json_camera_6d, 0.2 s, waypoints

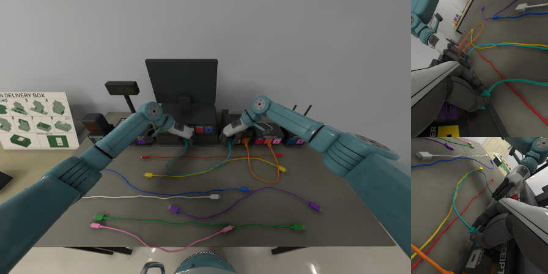R 112 31 638, 0 65 76, -100 5 -5, 8, tips 16 35 124, 23 58 125, 4 59 125. L -89 31 639, 2 54 84, -100 -2 4, 8, tips 16 -35 124, 22 -58 126, 4 -59 125. Base. Head 0 46. Camera 518, 0 -70 -71
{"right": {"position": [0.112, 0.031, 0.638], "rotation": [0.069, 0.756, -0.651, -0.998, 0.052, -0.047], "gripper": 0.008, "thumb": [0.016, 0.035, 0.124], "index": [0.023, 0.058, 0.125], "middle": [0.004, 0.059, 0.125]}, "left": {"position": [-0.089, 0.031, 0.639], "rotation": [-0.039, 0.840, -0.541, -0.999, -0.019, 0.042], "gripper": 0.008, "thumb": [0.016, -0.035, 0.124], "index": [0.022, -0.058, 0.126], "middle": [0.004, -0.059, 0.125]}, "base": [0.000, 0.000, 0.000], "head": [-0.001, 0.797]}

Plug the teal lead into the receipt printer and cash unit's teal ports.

{"right": {"position": [0.114, 0.024, 0.647], "rotation": [0.104, 0.770, -0.629, -0.995, 0.078, -0.069], "gripper": 0.000, "thumb": [0.017, 0.063, 0.112], "index": [0.020, 0.040, 0.118], "middle": [0.005, 0.048, 0.121]}, "left": {"position": [-0.092, 0.023, 0.648], "rotation": [-0.073, 0.852, -0.518, -0.997, -0.046, 0.065], "gripper": 0.000, "thumb": [0.019, -0.063, 0.112], "index": [0.020, -0.040, 0.118], "middle": [0.005, -0.049, 0.121]}, "base": [0.000, 0.000, 0.000], "head": [0.001, 0.797]}
